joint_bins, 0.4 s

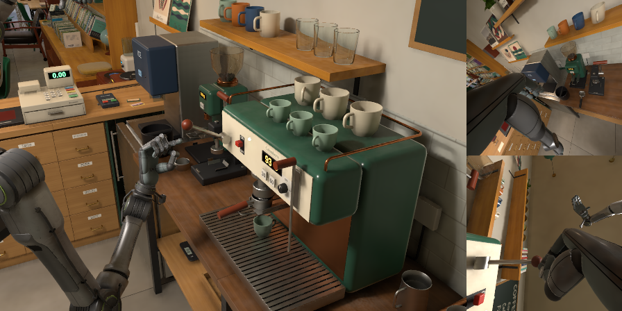R joints 3 15 115 -135 -40 53, 555 -443 393, 24 -77 59, 47 63 63, 0, tips 26 52 97, 21 56 148, 7 52 89, -12 48 79, -26 46 71. L joints 120 8 37 13 -116 26, 711 -29 775, 0 0 -100, -100 0 0, 114, tips 18 13 147, 25 -124 148, 5 -124 149, -15 -125 145, -33 -123 122. Torso joints 877. Camera -573 -1006 978, 84 29 -45, 32 -95 -1

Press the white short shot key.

94 173 135 164 102 190 0 127 129 127 128 128 128 128 128 128 128 128 128 128 128 128 128 128 127 128 129 128 255 128 128 128 128 128 128 128 128 128 128 128 128 128 128 128 128
